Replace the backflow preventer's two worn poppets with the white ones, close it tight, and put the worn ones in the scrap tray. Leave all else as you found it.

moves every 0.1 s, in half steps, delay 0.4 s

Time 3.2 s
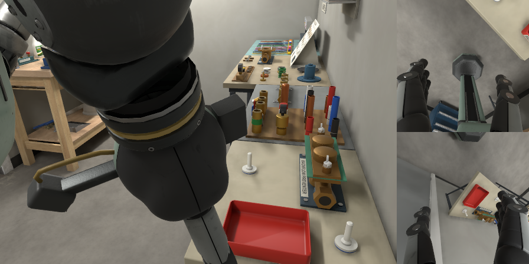C525 R497557304512590541460466585126t500425645i523574647m500574647r477574647e417502250 L469559440500600500529500404126t500576645i523426647m500426647r477426647e406477484

R488526551518482498500e525564489
R487524559517480496500e534564498
R488520567515478496500e538560498
R487514573515476496500e546552505
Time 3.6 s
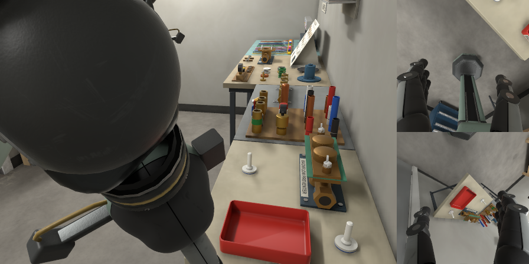C525 R493562310508582557447456572126t500425645i523574647m500574647r477574647e416515245 L469559440500600500529500404126t500576645i523426647m500426647r477426647e406477484

R485510575513474495500e553546512
R483504577509472493500
R479502578507472491500
R477500580505470491500e558524523
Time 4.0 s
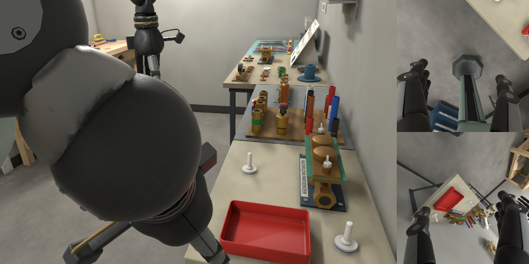C525 R491568322501574568436449557126t500425645i523574647m500574647r477574647e422529243 L469559440500600500529500404126t500576645i523426647m500426647r477426647e406477484

R475496578503470490500e559510527
R471492575501468490500e561498531
R470494569499470488500e556494535
R469494563495470487500e556486537 Le502500498
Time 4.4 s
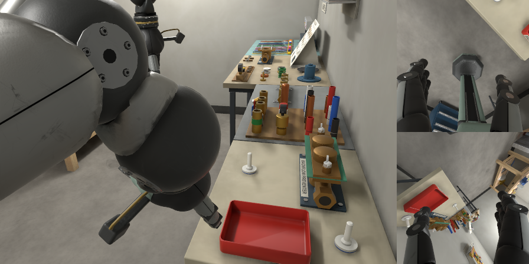C525 R487569339490569572423449538126t500425645i523574647m500574647r477574647e433537246 L469559440500600500529500404126t500576645i523426647m500426647r477426647e406477484

R467496557493470487500e552476534
R468492553492470485500e550466538
R469492545490474485500e544460541
R470498537488474484500e540458539
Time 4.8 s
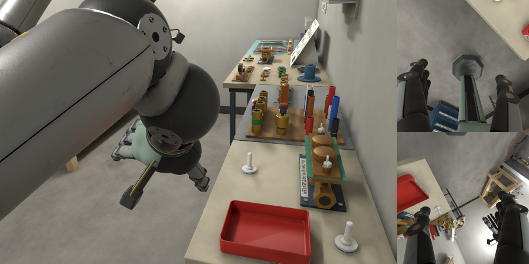C525 R482568355478569569413455518126t500425645i523574647m500574647r477574647e446538253 L469559440500600500529500404126t500576645i523426647m500426647r477426647e407476484

R472500529488476484500e532454540
R475500521486478484500e526450537
R478502516484480484500e522446539
R482502512484482486500e516444534
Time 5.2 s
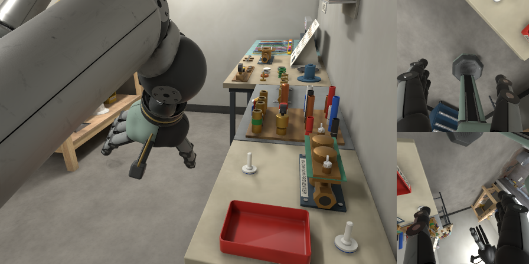C525 R475568366472576559406465501126t500425645i523574647m500574647r477574647e456531261 L469559440500600500529500404126t500576645i523426647m500426647r477426647e406477484

R485502506484484486500e510444533
R488502501484484484500e504446531
R493502495484486484500e501446530
R495500491484488486500e497446530
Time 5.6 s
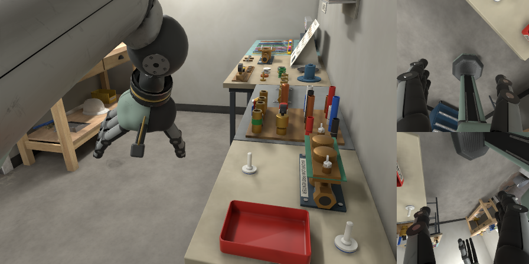C525 R470569370472585545404476487126t500425645i523574647m500574647r477574647e462520269 L469559440500600500529500404126t500576645i523426647m500426647r477426647e406477484

R495500487484492486500e493448527
R498500486484492486500e491452525
R502498486485492488500e489454525
R502498484485494488500e485456522
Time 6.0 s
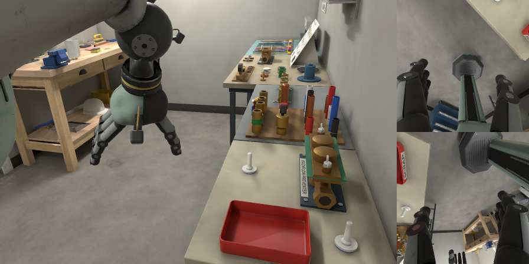C525 R468570370478593531404484478126t500425645i523574647m500574647r477574647e462508276 L469559440500600500529500404126t500576645i523426647m500426647r477426647e406477484

R502496482485496488500e486460520
R504494482487498488500e486464518
R504494484489498491500e484466516
R504496484489498493500e486470516
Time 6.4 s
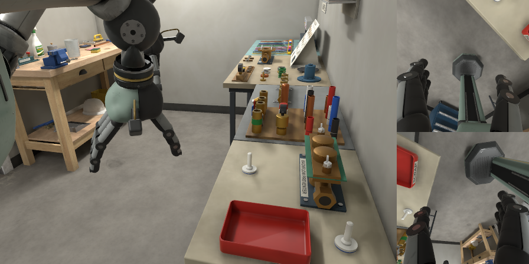C525 R469571367486597518404491473126t500425645i523574647m500574647r477574647e460497281 L469559440500600500529500404126t500576645i523426647m500426647r477426647e406477484

R504496484491498493500e488476515
R504494486493498493500e488478513
R503494488493500493500e489480511
R501496490495500495500e491486511
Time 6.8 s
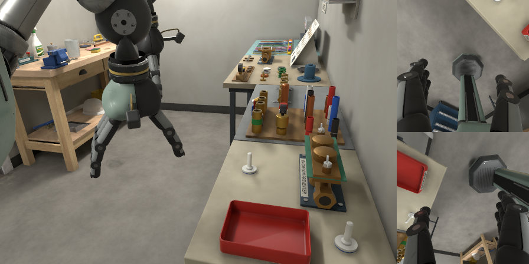C525 R470570363493599509404496472126t500425645i523574647m500574647r477574647e456489284 L469559440500600500529500404126t500576645i523426647m500426647r477426647e406477484

R499496494496500498500
R498496496496500498500
hold
hold
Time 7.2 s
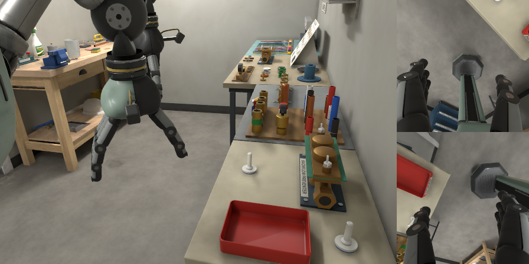C525 R472569359498600502404499471126t500425645i523574647m500574647r477574647e453484286 L469559440500600500529500404126t500576645i523426647m500426647r477426647e406477484

R498498500
hold
hold
R496498500
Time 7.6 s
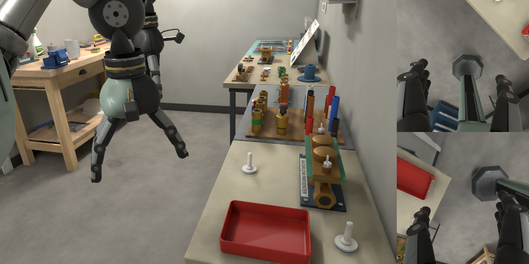C525 R472569358500600500404500471126t500425645i523574647m500574647r477574647e452482287 L469559440500600500529500404126t500576645i523426647m500426647r477426647e406477484

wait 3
R498492500e500492502 L498492500e504494498
R498478500e500478502 L498480500e504482498
R496464502e502464502 L496464500e502466498
R496452502e500458502 L496452500e500458498
R496448500e498456502 L498446500e500456496
R498452500e500458502 L498452500e502458496
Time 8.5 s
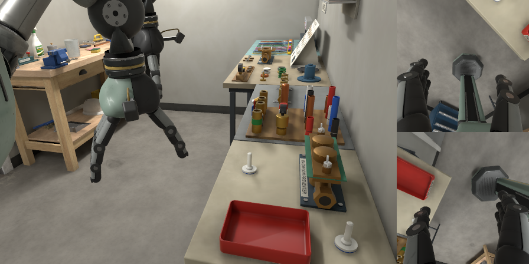C525 R472568358500600500404500471126t500425645i523574647m500574647r477574647e452482287 L469559440500600500529500404126t500576645i523426647m500426647r477426647e406476484

R498458500e502460502 L498458500e502460498
R498462500e504462502 L498464502e504464500
R498460502e504462502 L498462502e504462500
R498466502e506462503 L498466500e506464501
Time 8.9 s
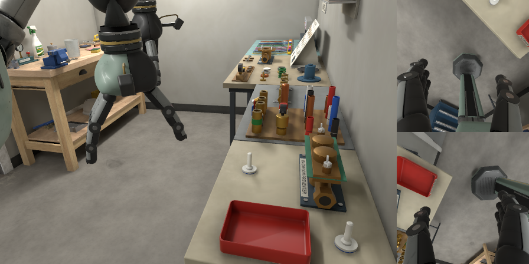C525 R472559358500600500404500471126t500425645i523574647m500574647r477574647e451473287 L469549440500600500529500404126t500576645i523426647m500426647r477426647e406468483

R496480500e508472503 L498480500e506474503
hold
hold
hold
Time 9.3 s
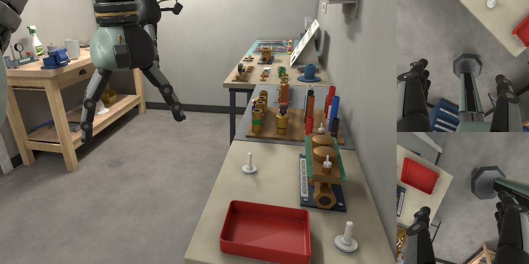C525 R472550358500600500404500471126t500425645i523574647m500574647r477574647e451464287 L469540440500600500529500404126t500576645i523426647m500426647r477426647e406459483

L496496500
hold
B502502498
B506507493
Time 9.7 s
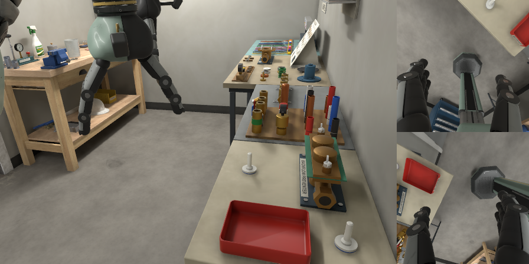C525 R472548358500600500404500471126t500425645i523574647m500574647r477574647e452461287 L469538440500600500529500404126t500576645i523426647m500426647r477426647e406456484

B513513485
R501500506 B520520477
B526526471
B532533465
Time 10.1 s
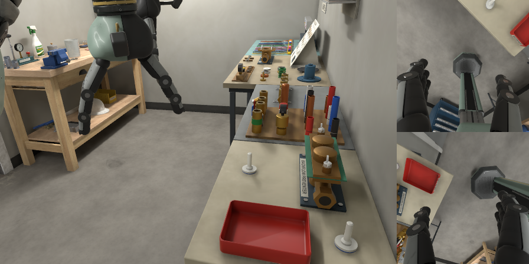C525 R471547358500600500404500471126t500425645i523574647m500574647r477574647e452461287 L469538440500600500529500404126t500576645i523426647m500426647r477426647e407456484

B537537459
B541540454
B545543450
B547545448
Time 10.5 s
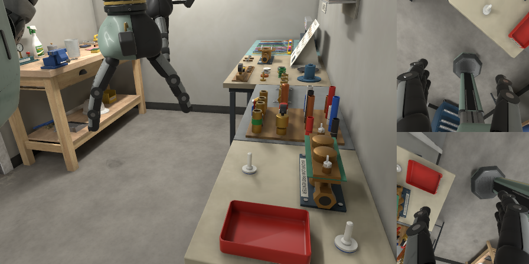C525 R476548361500600500403500477126t500425645i523574647m500574647r477574647e451461292 L478538443500600500523500403126t500576645i523426647m500426647r477426647e419456491

B548546446
B549547446
B549547447
B547546448
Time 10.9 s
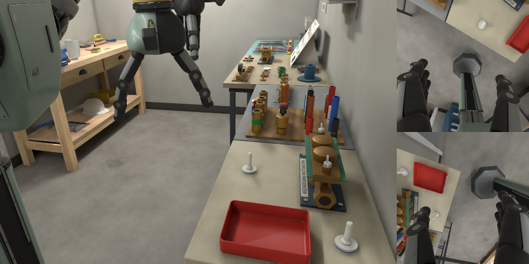C525 R485547368500600500400500491126t500425645i523574647m500574647r477574647e451461302 L499538449500600500509500400126t500576645i523426647m500426647r477426647e446456504

B544543450
B542540453
B537536459
B532532464
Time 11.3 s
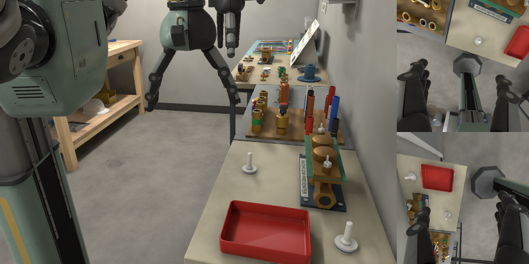C525 R497547374500600500400500507126t500425645i523574647m500574647r477574647e453461315 L524538452500600500492500400126t500576645i523426647m500426647r477426647e481456515

B526527470
B521521476
B514514484
B508508491
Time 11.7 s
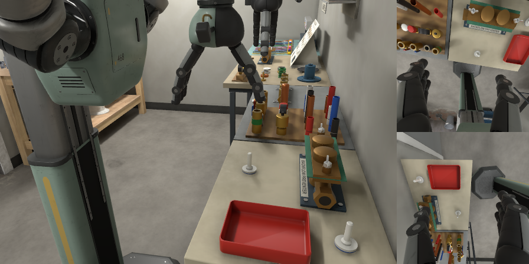C525 R509548378500600500402500521126t500425645i523574647m500574647r477574647e456461325 L547538451500600500478500402126t500576645i523426647m500426647r477426647e513456519

hold
hold
hold
hold
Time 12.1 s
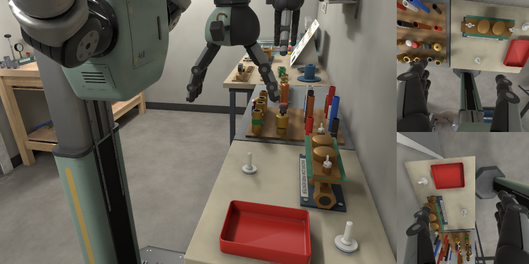C525 R514547379500600500404500529126t500425645i523574647m500574647r477574647e458461330 L558538449500600500471500404126t500576645i523426647m500426647r477426647e529455520

hold
hold
hold
hold
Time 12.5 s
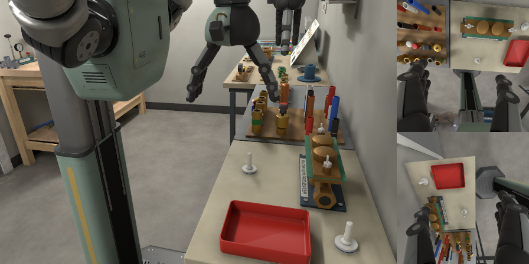C525 R514547378500600500404500529126t500425645i523574647m500574647r477574647e458461331 L557538448500600500470500404126t500576645i523426647m500426647r477426647e530455519

hold
Li500499500r500499500
Li500492496r500492496
L500500502i500483492r500483492
